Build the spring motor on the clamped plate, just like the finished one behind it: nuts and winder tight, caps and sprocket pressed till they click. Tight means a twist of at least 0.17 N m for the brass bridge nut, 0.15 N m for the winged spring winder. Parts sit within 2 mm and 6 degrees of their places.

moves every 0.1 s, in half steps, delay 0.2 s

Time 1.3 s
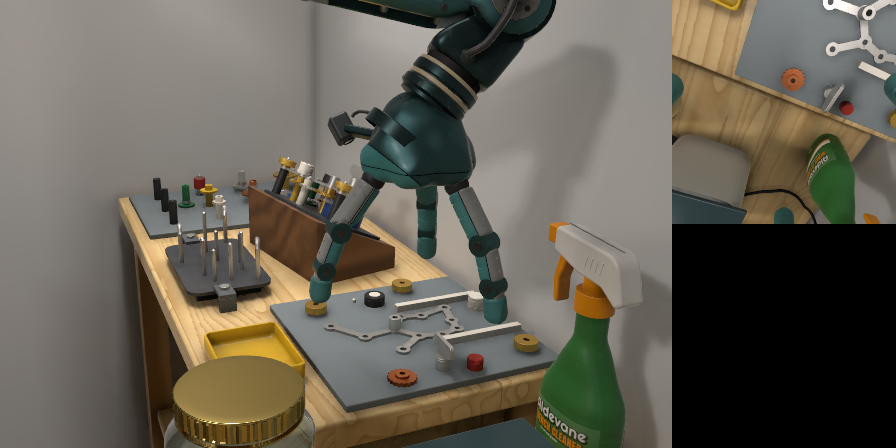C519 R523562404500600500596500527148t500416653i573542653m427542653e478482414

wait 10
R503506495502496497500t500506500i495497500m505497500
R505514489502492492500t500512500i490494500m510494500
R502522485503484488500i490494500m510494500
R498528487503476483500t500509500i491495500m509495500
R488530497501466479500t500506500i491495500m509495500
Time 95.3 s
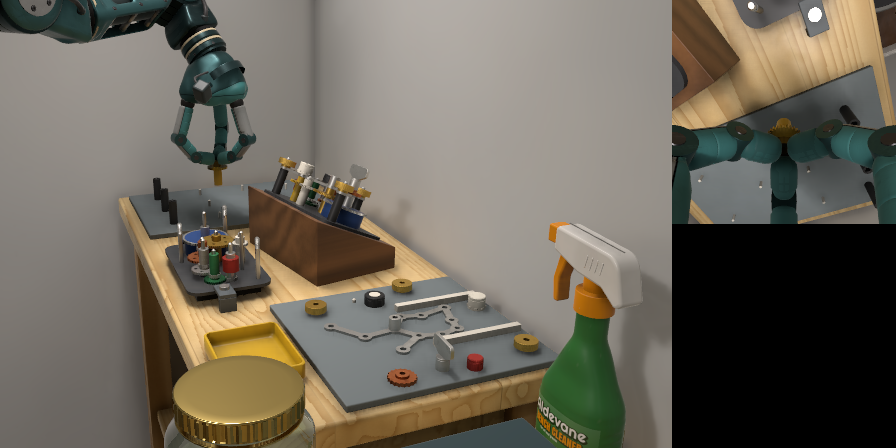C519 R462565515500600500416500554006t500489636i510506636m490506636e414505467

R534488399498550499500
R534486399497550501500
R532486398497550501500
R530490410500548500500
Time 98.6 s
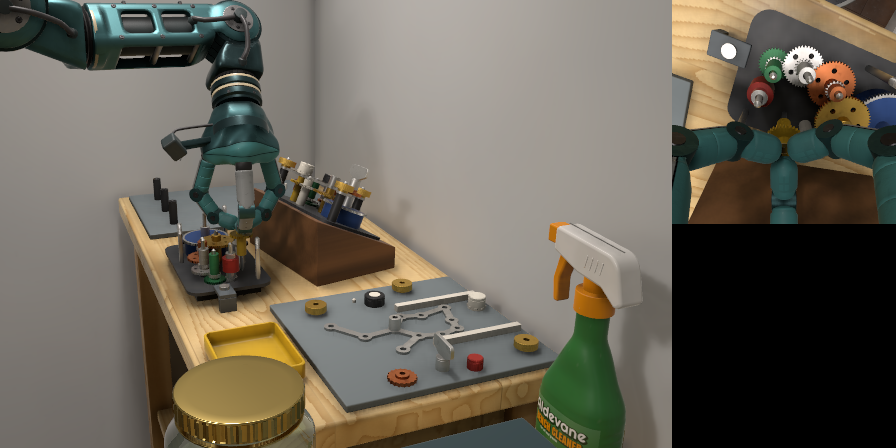C519 R476576470499600500475500597006t500489636i510506636m490506636e416507453

R500512500
R500512500
R500510500
R500510500
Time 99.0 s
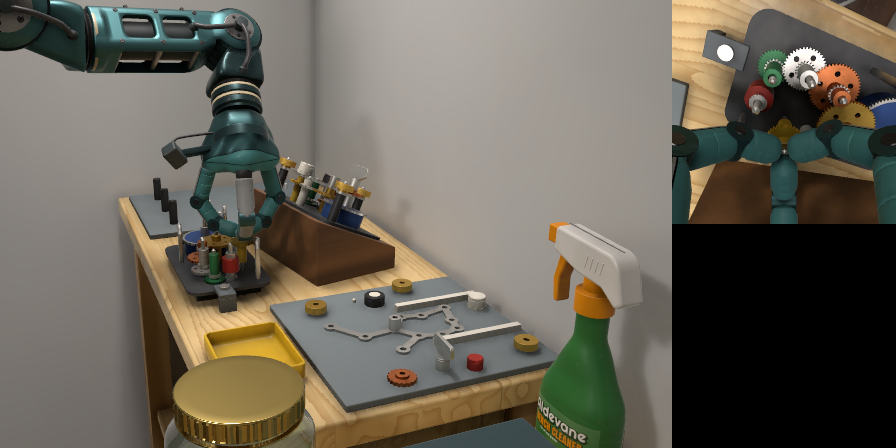C519 R476578470499600500475500597006t500489636i510506636m490506636e417507453

R500512500
hold
hold
hold
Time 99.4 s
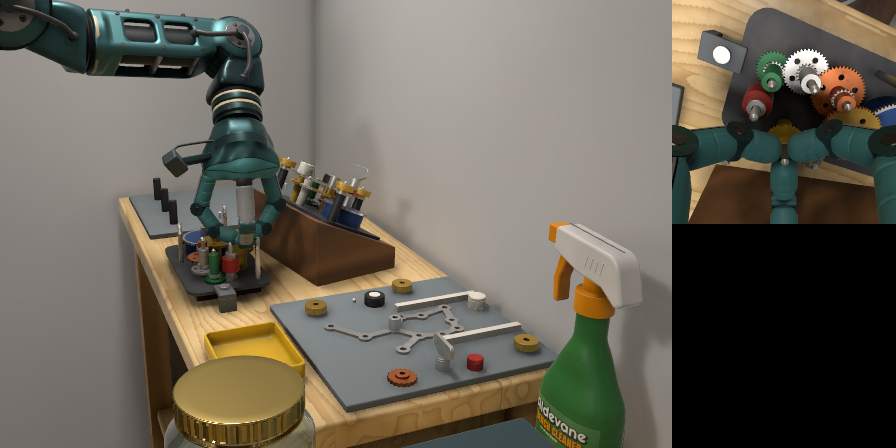C519 R476580470499600500475500597006t500489636i510506636m490506636e417507454

Rt500503499i495496496m505498497
Rt500501500i499500500m501500500
Rt500499500i501500500m499500500
Rt500498500i502501500m498501500
Rt500497500i503501500m497502500
Rt500496500i503502500m496502500
hold
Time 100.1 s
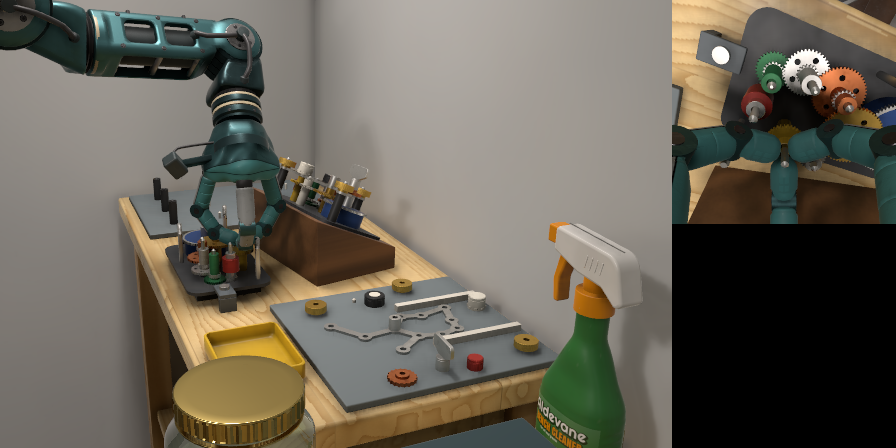C519 R476580470499600500475500597008t500488636i511506636m489506636e417507454

hold
R499490502
R496470507
R487460518500494500500t500496500i503502500m497502500
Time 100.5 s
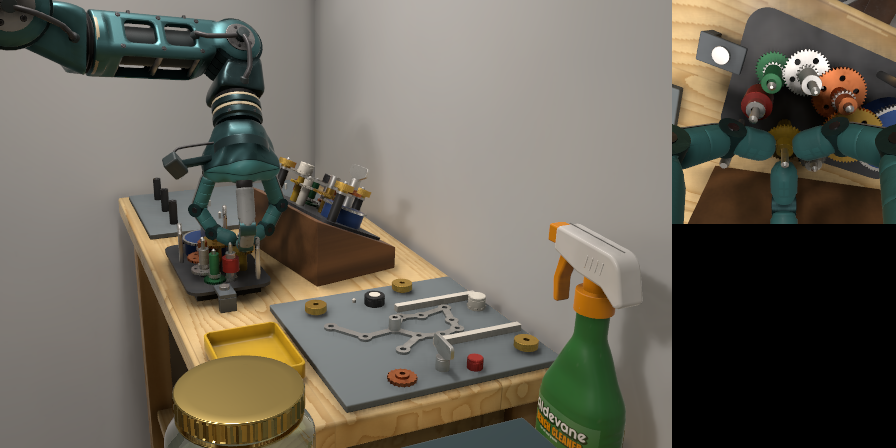C519 R476580470499600500476500597015t500484636i514508636m486508636e417507454

R475466536500480500500
R464478555500464500500
R452488574500454500500
R445494586500448500500
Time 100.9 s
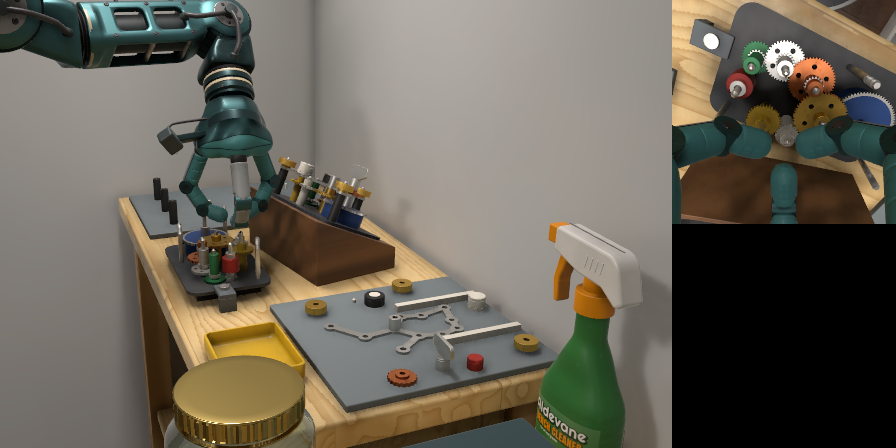C519 R473574476500600500467500594021t500481636i516509636m484509636e415508453

R442494591500448500500
R441494588502448501500
R442494586502448501500
R442494586502448501500
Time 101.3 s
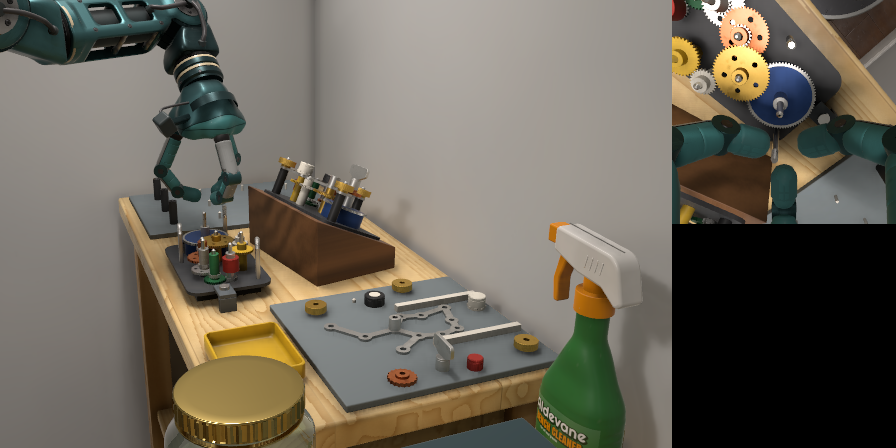C519 R461572493500600499436501576022t500480636i517510636m483510636e410508455

R441494588502448501500
R446496584502450501500
R452498574502452501500
R464508555502462501500
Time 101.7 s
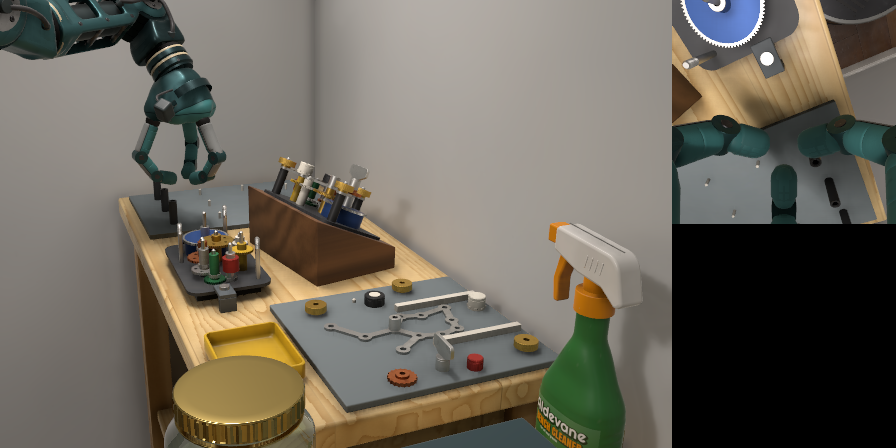C519 R449571511500600500412500547022t500480636i517510636m483510636e407508459

R478522536
R489528517
R497518505
hold
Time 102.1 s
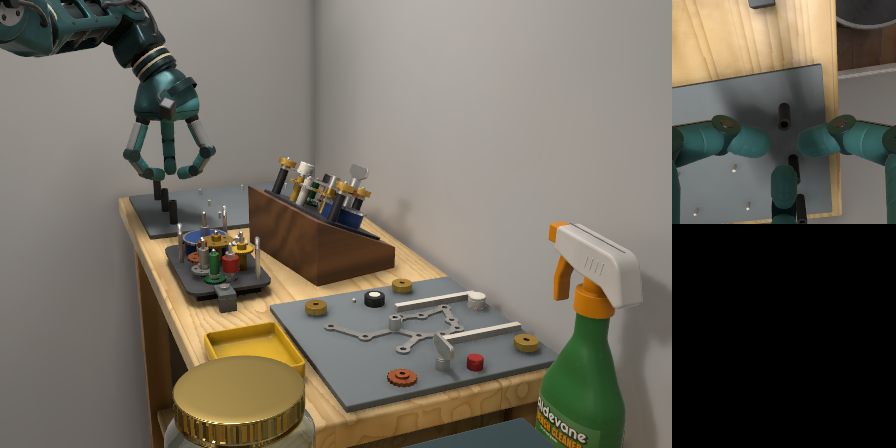C519 R443573522500600500404500528022t500480636i517510636m483510636e406507464

R500500500500500500500
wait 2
R501518498t500501500i499499500m501499500
R501534498t500503499i496498498m504498498
R501540498t500501499i499499499m501499499
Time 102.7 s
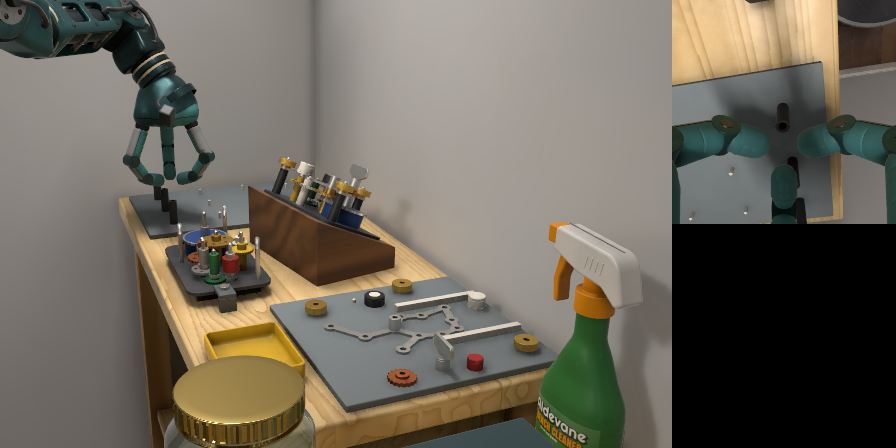C519 R443575522500600500404500528022t500480636i517510636m483510636e406507465

R500534500t500503499i496498498m504498498
R501522498t500500501i499500500m500500501
Rt500502499i496498498m503498498
R500500500t500499501i502501502m498501502
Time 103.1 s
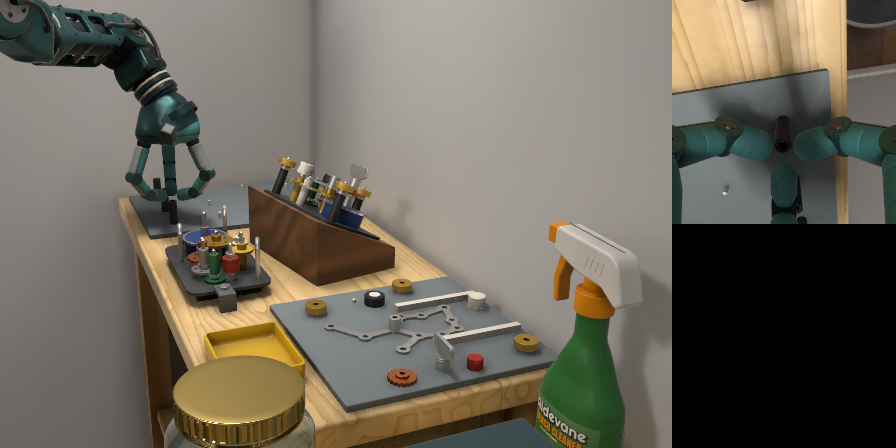C519 R443582522500600500404500528018t500482635i515508635m485508635e406506466

Rt500502500i499500501m501499501
Rt500504501i498499502m502499502
Ri496498501m504498501
Rt500504500i496498500m504498500
Rt500504500i496497500m505497500
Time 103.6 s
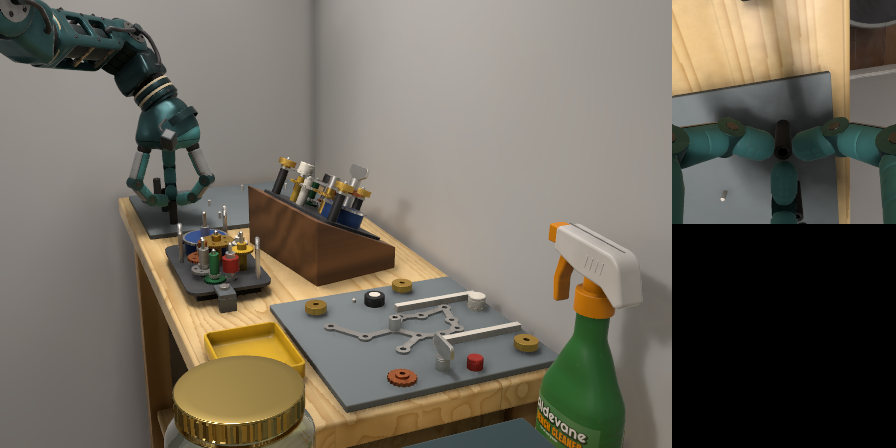C519 R443583522500600500404500528014t500484636i513508636m487508636e407506466

Rt500499500i499500499m501500499
Rt500501498i496498497m504498497
Rt500502498i495497496m504497496
Rt500503498
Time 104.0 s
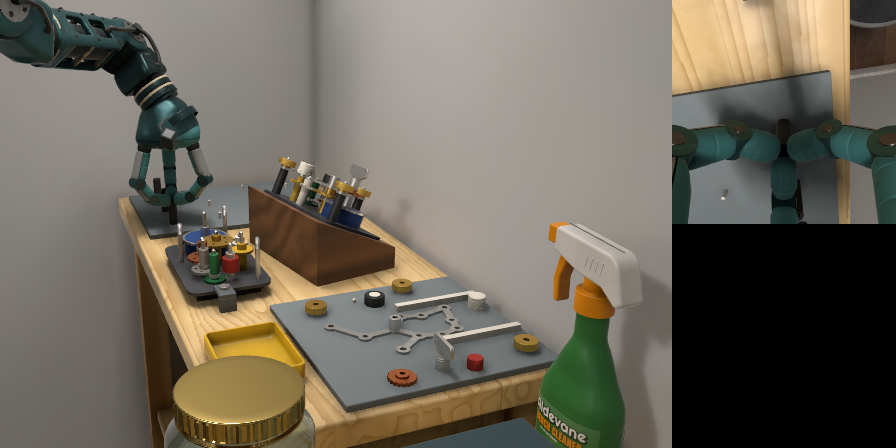C519 R443583522500600500404500528007t500488637i510506637m490506637e407506466

Ri495497497m505497497
Rt500504498i494497496m506497496
Ri494496496
Rt500505497i493496495m507496495
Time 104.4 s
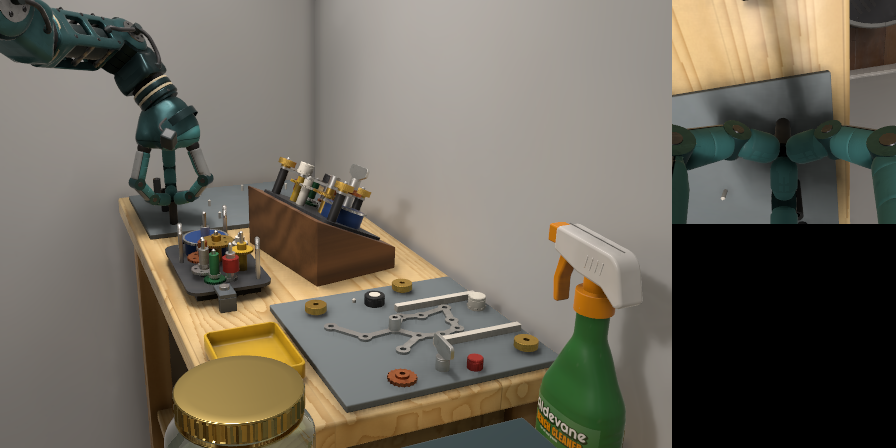C519 R443583522500600500404500528007t500487636i510506636m490506636e407506466

R501498498
R501480494t500506497i492495494m508495494
R505460484500498500500
R514456455500494500500
R522462422500490500500
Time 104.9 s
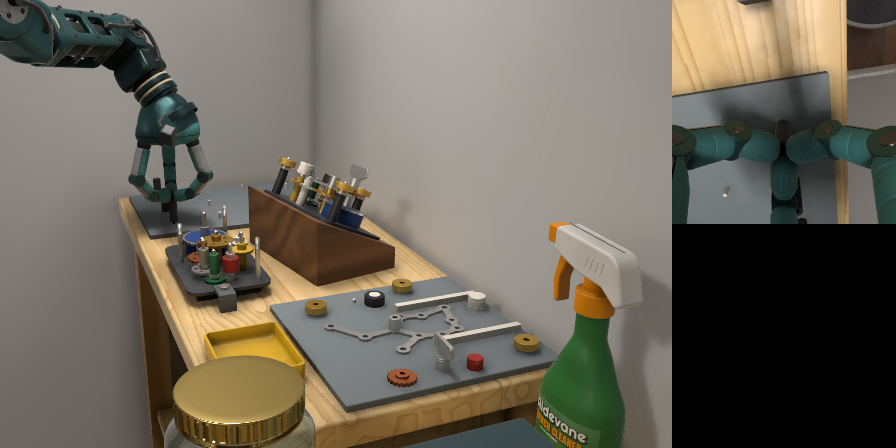C519 R443580521500600500404500528007t500488636i510506636m490506636e406506465

R528466402500488500500t500506495i491495493
R530468398500488500500
R529470400500490500500
R529470400498490499500
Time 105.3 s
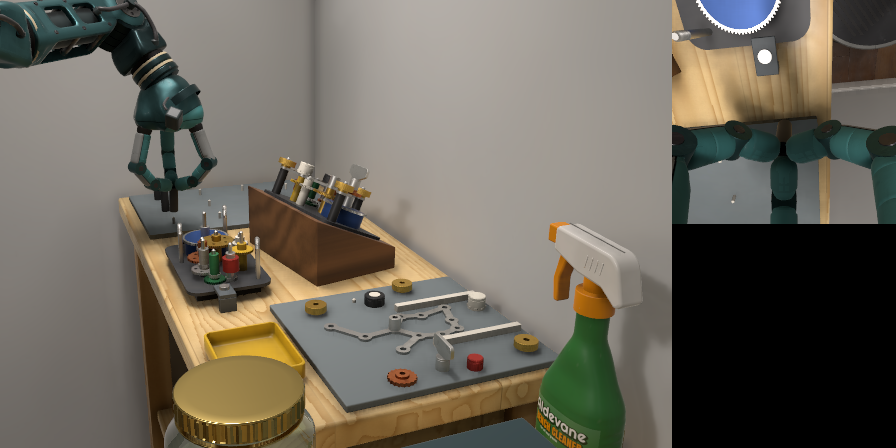C519 R447572505500600500402500521007t500488637i510506636m490506636e403509451

R529470403498490499500
R527472406498490499500
R522484427500492500500
R513496452500494500500
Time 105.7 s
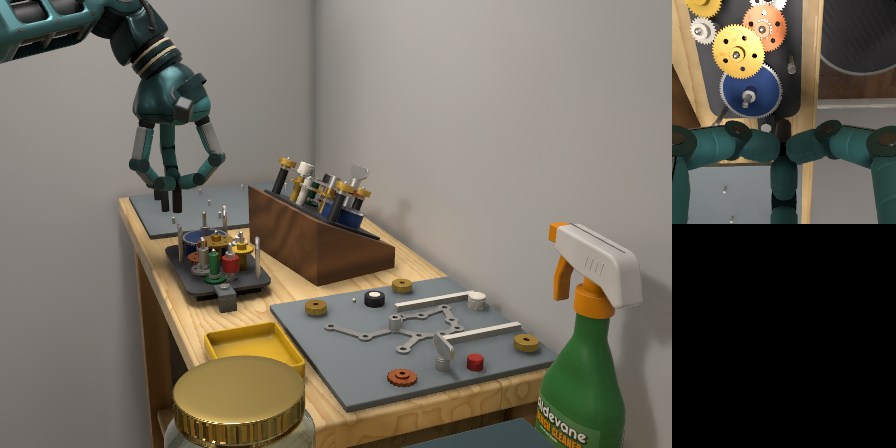C519 R453566485500600500401500514007t500488636i510506636m490506636e395510437

R506502478
hold
R502500501498500499500
R500500500
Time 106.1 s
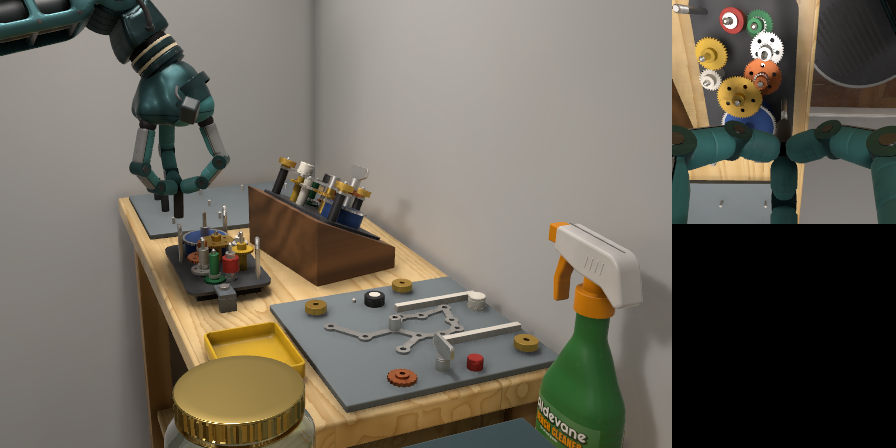C519 R456565476499600501401499510007t500488636i510506636m490506636e389509434

hold
R498504499
R500510500
R501512498
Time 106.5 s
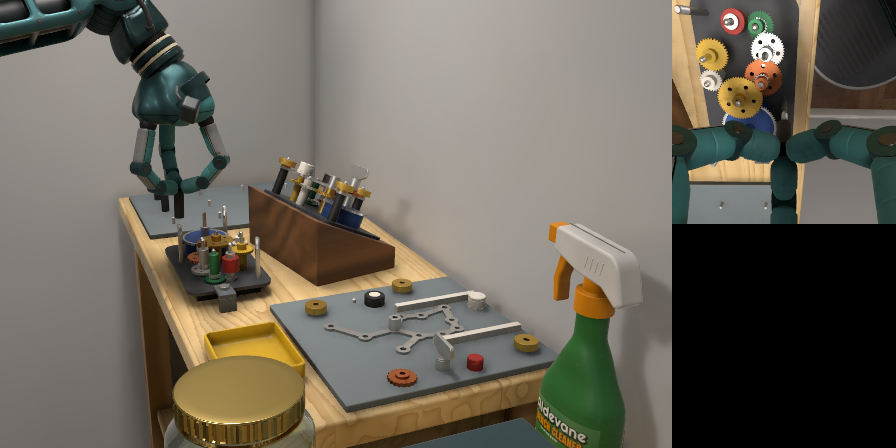C519 R456565476500600500401500510007t500488636i510506636m490506636e389509434

R501512498
R498512499
R499512502
R499510502
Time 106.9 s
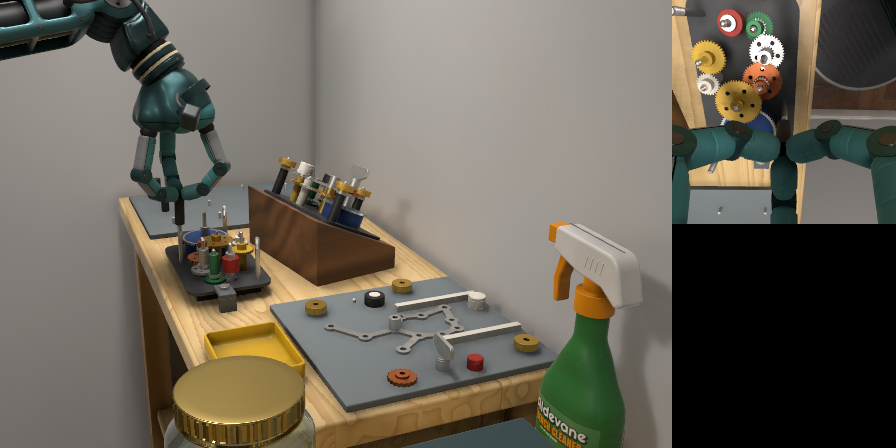C519 R456567475500600500401500510007t500488636i510506636m490506636e389509433

R499510502
R499512502
R499512502
R499512502
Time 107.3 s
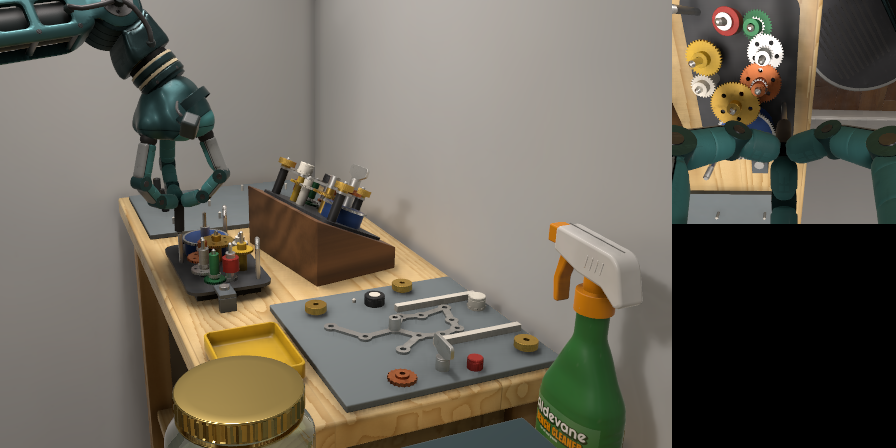C519 R455569476500600500401500510007t500488636i510506636m490506636e389509433

R500512500
R500510500
R500510500
R500512500
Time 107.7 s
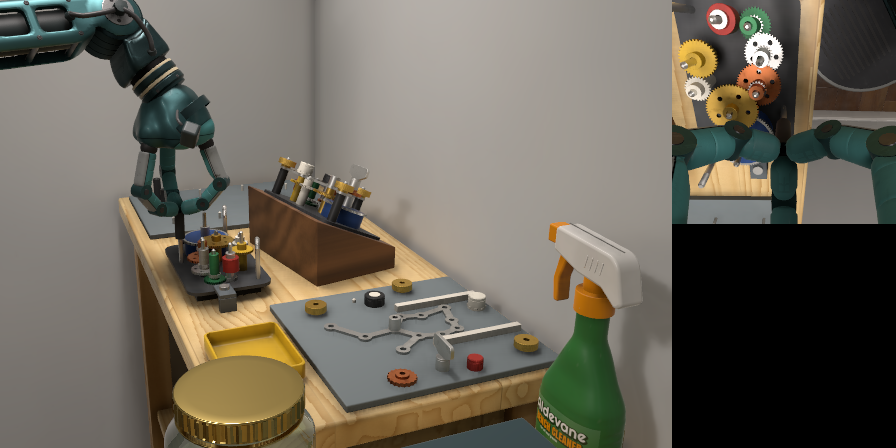C519 R455572476500600500401500510007t500488636i510506636m490506636e389509433

R500512500
R500510500
R500510500
R500512500
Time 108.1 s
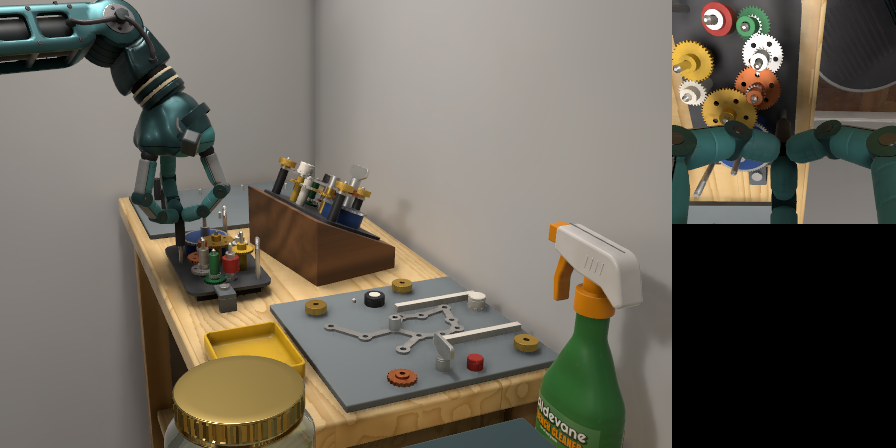C519 R455574476500600500401500510007t500488636i510506636m490506636e389509434

R500512500
R500512500
R500512500
R500512500
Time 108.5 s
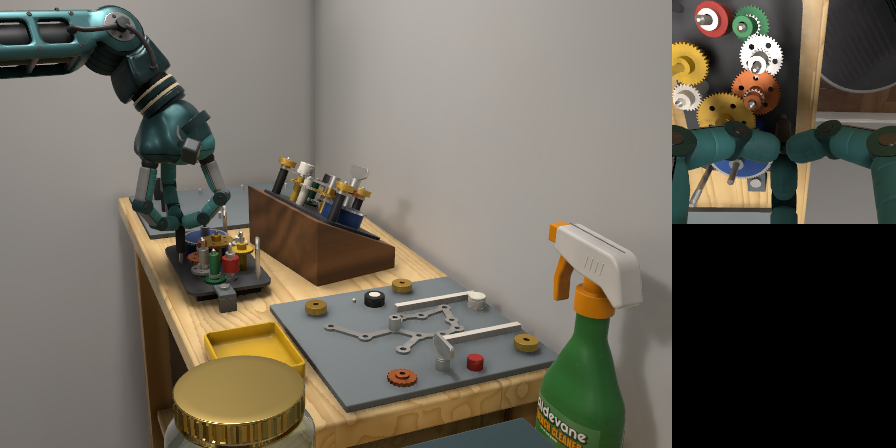C519 R455577476500600500401500510007t500488636i510506636m490506636e389509434

R500510500
R500510500
R500510500
hold
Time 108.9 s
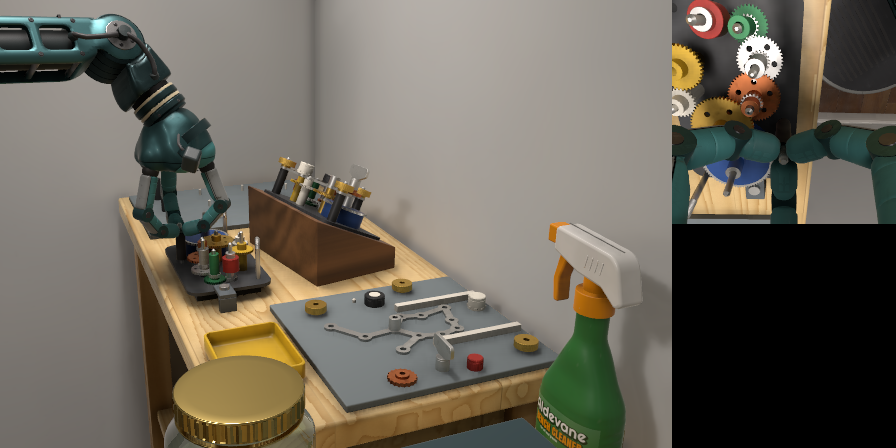C519 R455579476500600500401500510007t500488636i510506636m490506636e390509434

hold
R500502500
hold
Rt500505496i493497495m506497496
Rt500502499i498499499m502499499
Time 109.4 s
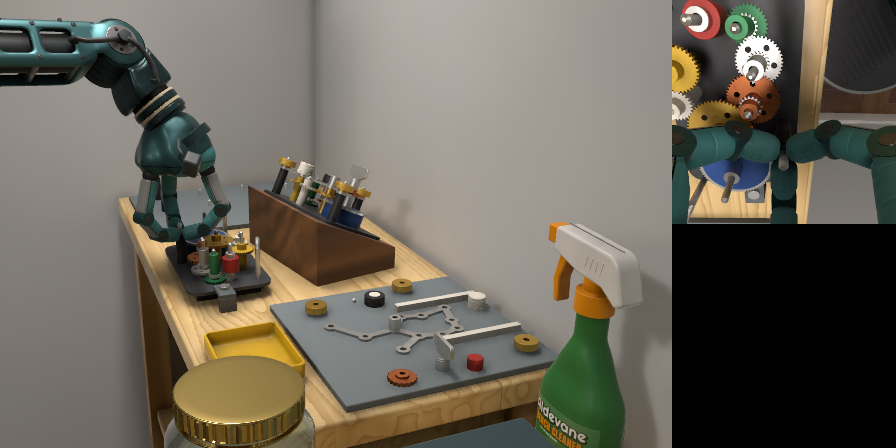C519 R455580476500600500401500510007t500488636i510506636m490506636e390509434

Rt500499500i501500500m499500500
Rt500498500i501501500m499501500
Rt500497500i502501500m498501500
Rt500497500i503502500m497502500
Ri503502500m497502500
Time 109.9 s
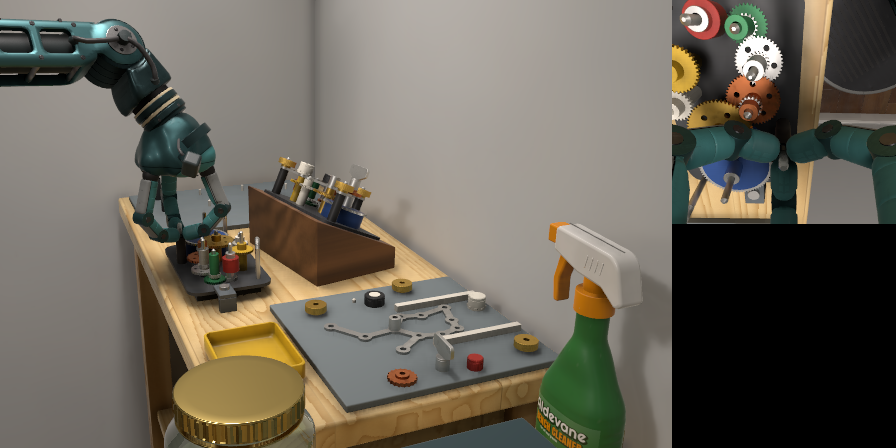C519 R455580476500600500401500510008t500487636i510506636m490506636e390509434

hold
R502496501
R500478504
R496460514501502498500t500497500i503502500m497501500
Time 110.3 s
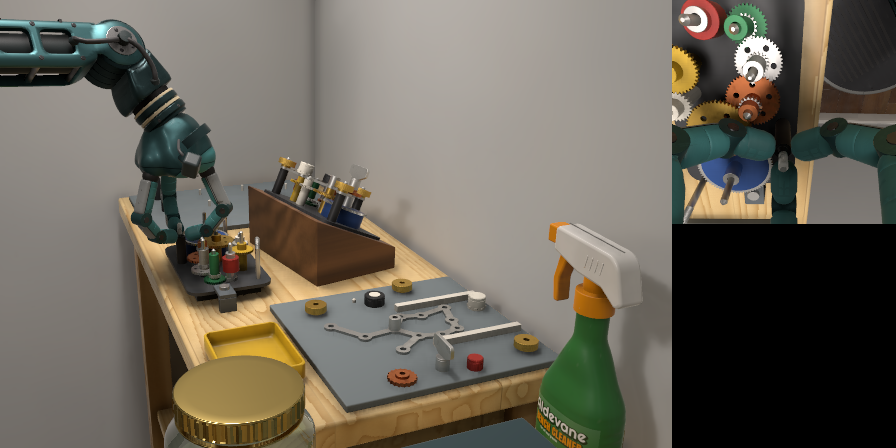C519 R455580476500600500401500510014t500484636i513508636m487508636e390509434

R486462538500506500500t500496500i504502500m496502500
R478474566500510500500
R474486587500514500500
R471492597500514500500
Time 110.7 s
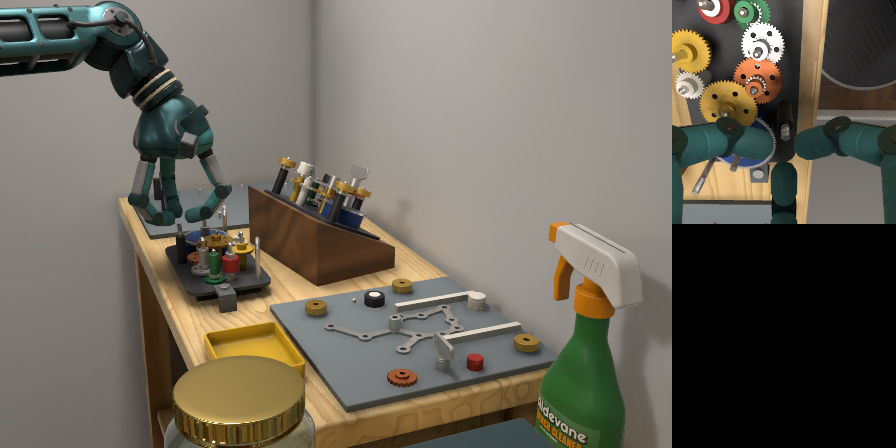C519 R454574479500600500401500512019t500482636i515509636m485509636e391509434

R470494599499514502500
R469496600499514502500
R470496599500516500500
R468494598502516501500
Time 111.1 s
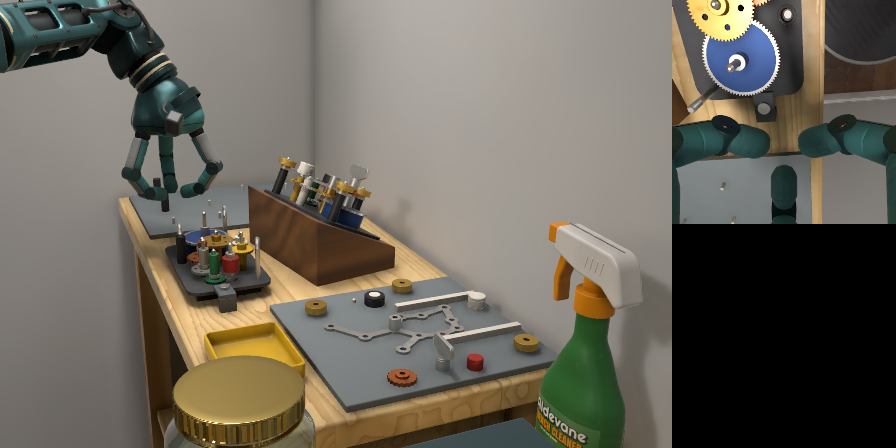C519 R449572498501600500402501522023t500480636i517510636m483510636e400510444

R468494598502514501500
R470496599502514501500
R471498593500514500500
R475502583499514502500
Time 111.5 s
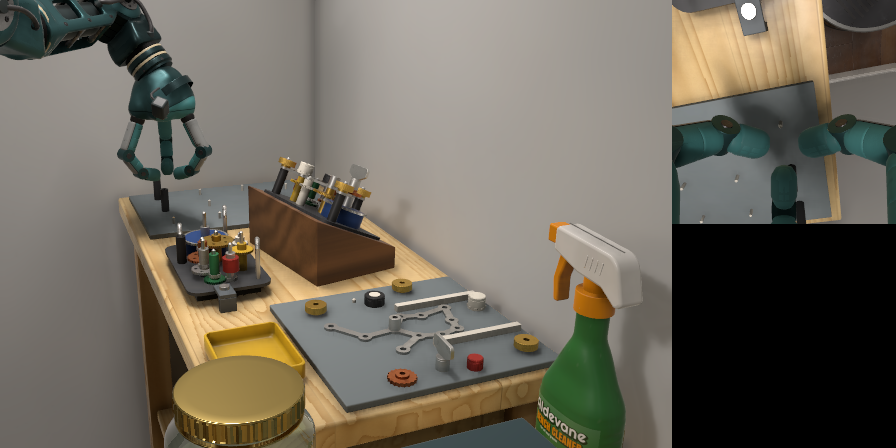C519 R442571519501600500405501532023t500480636i517510636m483510636e405507462

R481516557
R491528530502504501500
R495524509
hold
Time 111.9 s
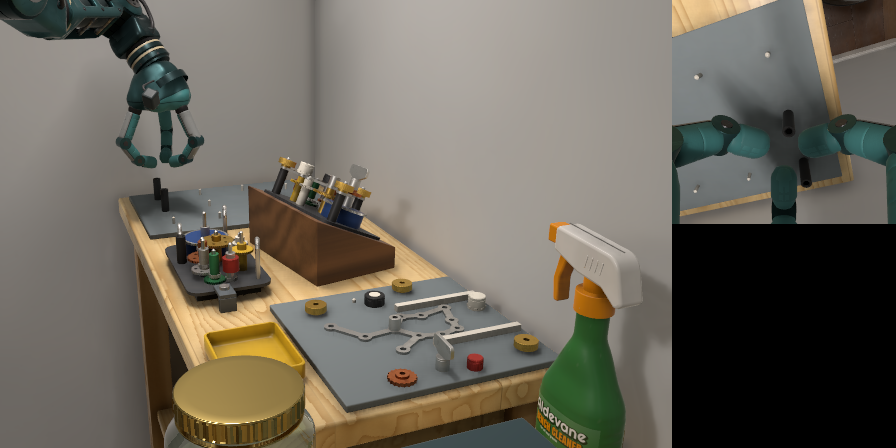C519 R437572536501600499409501540023t500480636i517510636m483510636e407501480

hold
hold
R501518503t500502500i498499500m502499500
R500534504i498499499m502499499
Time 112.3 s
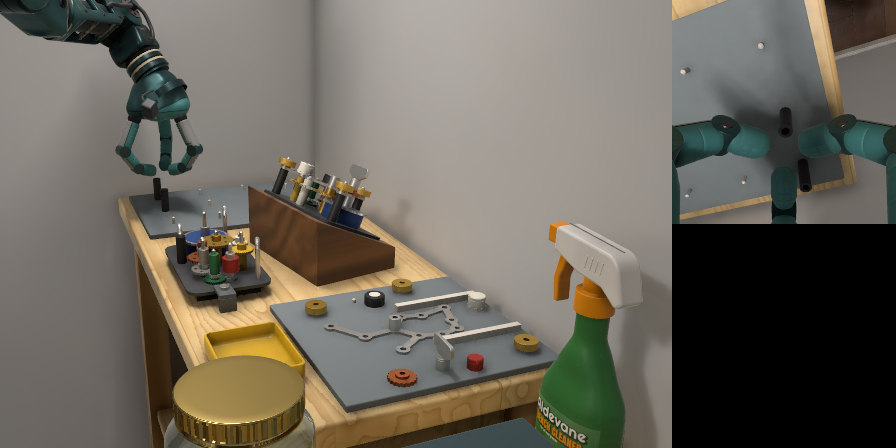C519 R437575537500600500409500541023t500480636i517510636m483510636e407500482

R498538503499498502500i498499500m502499500
R497532501t500501500i498499499m502499499
R500520500t500504498i495497497m505497497
Rt500501500i499499500m501499500
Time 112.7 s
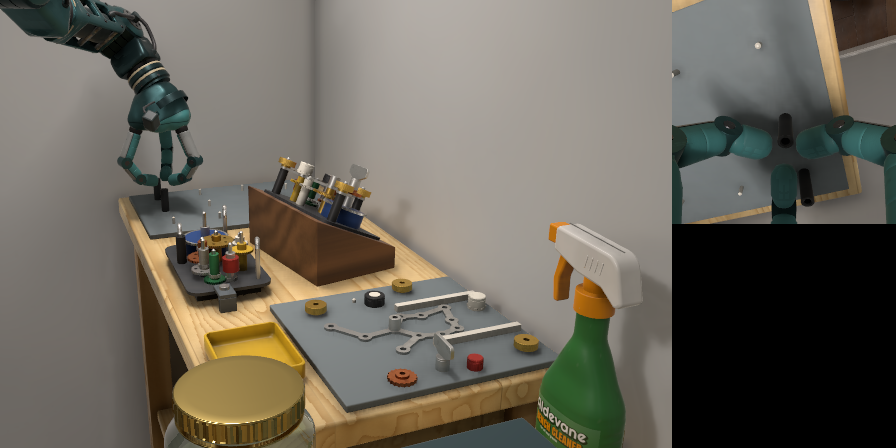C519 R436581537500600500409500540020t500482636i516509636m484509636e408498485

Rt500499501i501501501m499500501
Rt500500502i500500502m500500502
Rt500504501i497498501m503498501
hold
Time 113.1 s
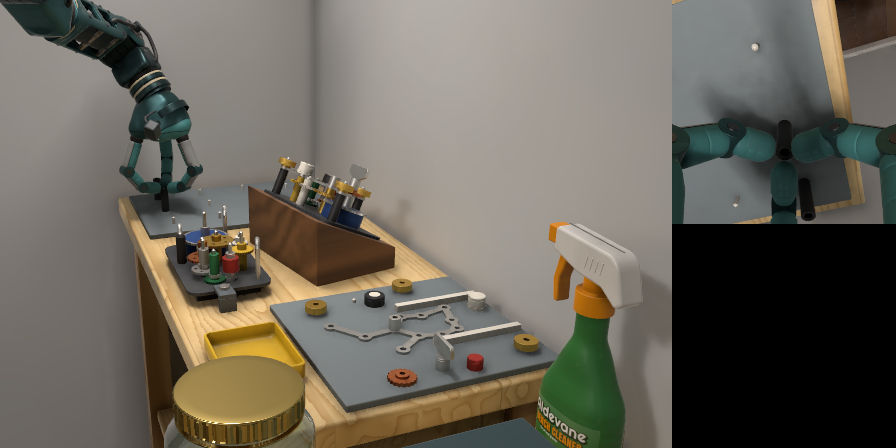C519 R436583537500600500408500540016t500483636i514508636m486508636e408497486

Rt500505500i496498500m504498500
Rt500505500i496498500m504498500
Rt500505500i499500500m501500500
Rt500501498i497498497m503498497
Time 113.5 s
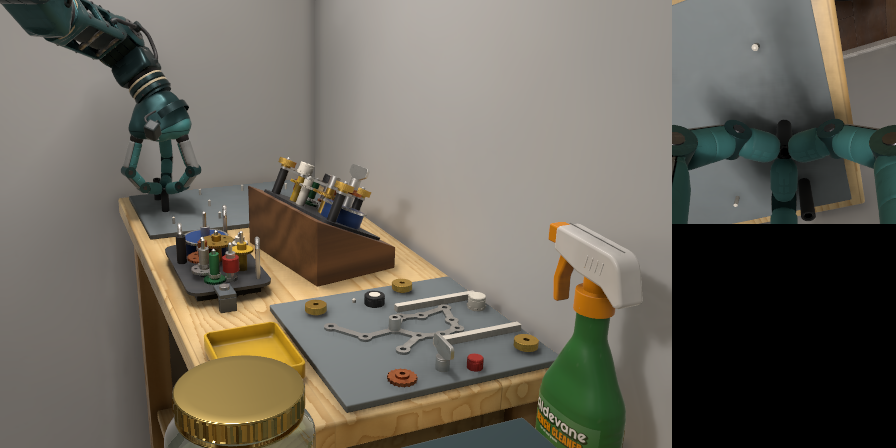C519 R436583537500600500408500540008t500488637i511506637m489506637e408497486

Rt500502497i495497496m505497496
Rt500501497
hold
Rt500503498
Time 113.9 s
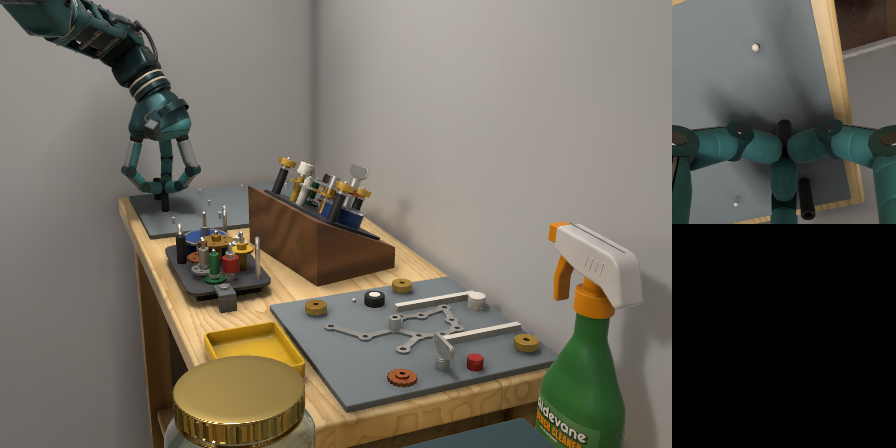C519 R436583537500600500408500540007t500489636i510506636m490506636e408497486

Ri494497496m506497496
Rt500504497m507496495
R500498500t500505497i493496495
R506480494
R512458484i492496494m508495494
R533454454
